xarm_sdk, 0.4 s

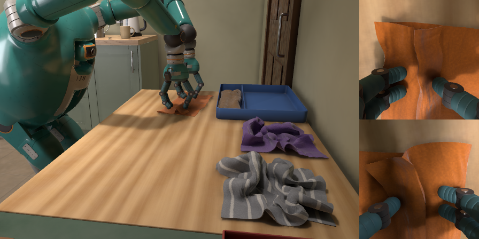R 518 -81 19, 3 0 -100, -99 17 -3, 42, tips 0 -30 145, 12 29 146, -12 29 146. L 540 67 19, 5 0 -100, 98 -17 5, 28, tips 0 23 146, 12 -22 147, -12 -22 146. Base. Camera 702 -1105 318, -16 93 -32, 99 17 -1
right.set_servo_cartesian([518.4, -80.9, 18.8, -178.1, 0.3, -99.5])
right.set_gripper_position(282)
right.move_thumb(0.0, -30.0, 145.2)
right.move_index(11.5, 28.7, 146.4)
right.move_middle(-11.5, 29.2, 146.2)
left.set_servo_cartesian([539.7, 66.8, 19.1, 177.4, -0.2, 80.2])
left.set_gripper_position(188)
left.move_thumb(0.0, 23.3, 145.5)
left.move_index(11.5, -21.7, 146.6)
left.move_middle(-11.5, -21.7, 146.4)
base.move(0.0, 0.0, 0.0)

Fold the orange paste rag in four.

right.set_servo_cartesian([522.5, -82.0, 16.8, -178.6, 0.1, -99.5])
right.set_gripper_position(362)
right.move_thumb(0.0, -34.9, 145.2)
right.move_index(11.5, 36.7, 146.3)
right.move_middle(-11.5, 36.0, 146.4)
left.set_servo_cartesian([544.4, 65.9, 18.7, 178.3, -0.4, 80.2])
left.set_gripper_position(268)
left.move_thumb(0.0, 28.4, 145.4)
left.move_index(11.5, -29.4, 146.3)
left.move_middle(-11.5, -29.5, 146.2)
